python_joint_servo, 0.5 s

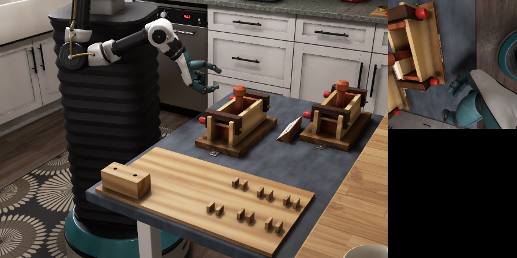R joints -13 14 128 13 -72 160, 450 -264 120, 91 34 -24, -14 -31 -94, 34, tips 15 22 124, 24 71 126, 6 71 126, -10 40 66, -21 39 60. Torso joints 457. Base. Camera 694 -1682 638, -20 88 -43, 98 21 -1
arm.servo_j([-0.226, 0.238, 2.231, 0.231, -1.264, 2.796])
arm.gripper.move(0.034)
arm.move_thumb(0.015, 0.022, 0.124)
arm.move_index(0.024, 0.071, 0.126)
arm.move_middle(0.006, 0.071, 0.126)
arm.move_ring(-0.010, 0.040, 0.066)
arm.move_little(-0.021, 0.039, 0.060)
torso.move(0.457)
base.move(0.000, 0.000, 0.000)

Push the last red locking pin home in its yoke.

arm.servo_j([-0.254, 0.242, 2.306, 0.226, -1.308, 2.813])
arm.move_thumb(0.015, 0.023, 0.125)
arm.move_index(0.024, 0.070, 0.126)
